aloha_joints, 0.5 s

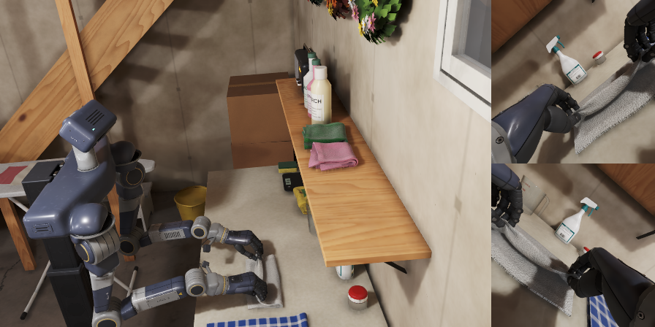R joints 40 -5 -49 103 2 -33 -6, 524 -98 38, 49 10 -87, 85 18 50, 0, tips 17 46 121, 21 62 126, 3 58 125, -12 54 122, -28 56 109. L joints 40 -6 -50 103 -3 -32 -2, 523 98 38, 50 -8 -86, -85 16 -50, 1, tips 19 -44 123, 24 -61 127, 3 -58 126, -13 -53 122, -28 -54 109. Torso joints 620. Base. Camera 560 -1302 1170, -3 89 -46, 100 -2 -9
[0.695, -0.108, -0.870, 1.801, -0.050, -0.558, -0.043, 0.01, 0.019, -0.044, 0.123, 0.024, -0.061, 0.127, 0.003, -0.058, 0.126, -0.013, -0.053, 0.122, -0.028, -0.054, 0.109, 0.700, -0.095, -0.860, 1.797, 0.026, -0.569, -0.106, 0.00, 0.017, 0.046, 0.121, 0.021, 0.062, 0.126, 0.003, 0.058, 0.125, -0.012, 0.054, 0.122, -0.028, 0.056, 0.109, 0.620, 0.000, 0.000, 0.000]

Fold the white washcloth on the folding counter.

[0.693, -0.113, -0.868, 1.817, -0.051, -0.570, -0.047, 0.33, 0.015, -0.023, 0.124, 0.020, -0.069, 0.125, 0.004, -0.070, 0.125, -0.013, -0.069, 0.122, -0.028, -0.070, 0.109, 0.698, -0.102, -0.858, 1.816, 0.023, -0.582, -0.109, 0.34, 0.015, 0.023, 0.124, 0.021, 0.069, 0.125, 0.004, 0.070, 0.125, -0.013, 0.070, 0.122, -0.027, 0.071, 0.109, 0.620, 0.000, 0.000, 0.000]
